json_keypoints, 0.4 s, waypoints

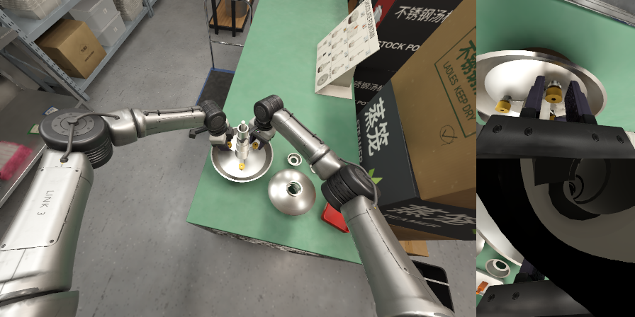R 596 -51 90, -16 11 -98, 57 82 0, 33. L 582 78 91, -1 -19 -98, 100 -8 0, 33. Base. Camera 221 4 715, 43 3 -90, 6 -100 0
{"right": {"points": [614.6, -64.2, 208.0, 580.6, -72.7, 90.1, 611.1, -28.9, 90.3]}, "left": {"points": [584.0, 100.4, 208.3, 608.7, 75.5, 90.6, 556.1, 79.7, 90.5]}, "base": [0.0, 0.0, 0.000]}

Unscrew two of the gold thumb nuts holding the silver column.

{"right": {"points": [586.3, -79.3, 207.5, 558.8, -58.0, 89.6, 612.1, -55.1, 89.8]}, "left": {"points": [611.3, 83.0, 207.9, 606.3, 48.6, 90.0, 577.7, 92.8, 90.1]}, "base": [0.0, -0.1, 0.000]}
